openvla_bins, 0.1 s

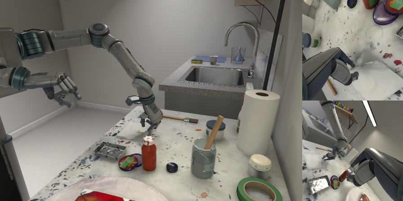R -249 -2 629, 50 74 45, 81 -58 6, 9, tips 15 28 122, 15 67 123, 6 37 87, -9 32 78, -19 32 71. L -21 121 896, -33 62 71, -78 -61 17, 4, tips 15 -31 122, 16 -64 122, 7 -37 87, -9 -32 78, -18 -32 70. Camera 476, -2 -93 -37

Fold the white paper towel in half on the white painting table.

128 128 128 128 128 128 25 128 128 128 128 128 128 128 128 128 128 128 128 128 128 128 129 123 126 124 128 124 11 128 128 128 128 128 128 128 128 128 128 128 128 128 128 128
